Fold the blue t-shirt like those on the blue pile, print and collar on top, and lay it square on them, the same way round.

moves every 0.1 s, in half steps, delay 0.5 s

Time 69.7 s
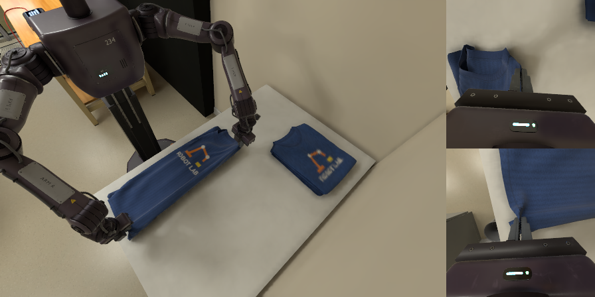C558 R398723295500598521576486563003e349615323 L517722395495600505565507425003e493613450

R513502493494500496500 L507508492498500498500
R507506490492500495500 L509508491
R509508489492500493500 L509508487498500498500
R511508485492500493500 L511508487498500498500
R511508485492500493500 L511508487498500498500
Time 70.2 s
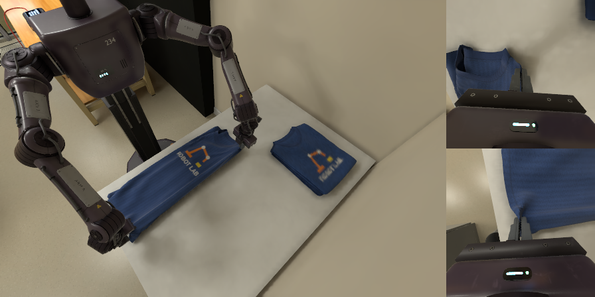C558 R398726295490594533578487562003e368624331 L518725393494600507565509425003e491616445

R513506485492500493500 L511506487498500496500
R513504487490502493500 L509506489498500496500
R511504489491500491500e504514506 L509506491496500498500
R509504487491500491500 L509506491496500498500
R511504489489500491500 L509504491
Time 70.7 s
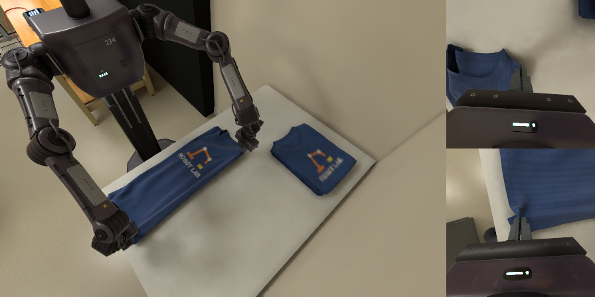C558 R403728291494596527577487563003e371627333 L521728390495600505565507425003e489619441

R511504489489500491500 L509504491498500496500
R509502487491500491500 L507502490496500496500
R507502489491500491500 L507502492
R504498496 L502500498498500498500
hold
